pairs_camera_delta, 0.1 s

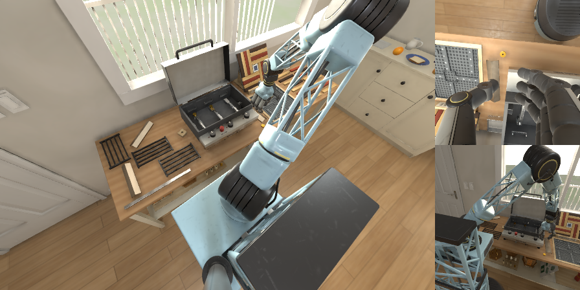R 288 -256 1048, 4 49 87, -80 53 -26, 37, tips 0 -31 176, 30 29 178, 0 29 178, -30 29 178. Base. Camera 955, 0 -53 -85

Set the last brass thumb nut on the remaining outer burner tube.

position x=+41 y=+23 z=+19 rotation rx=-0.5 ry=+0.4 rz=+1.5 grip=+1 thumb thumb_x=+0 thumb_y=+0 thumb_z=+0 index index_x=+0 index_y=+0 index_z=+0 middle middle_x=+0 middle_y=+0 middle_z=+0 ring ring_x=+0 ring_y=+0 ring_z=+0
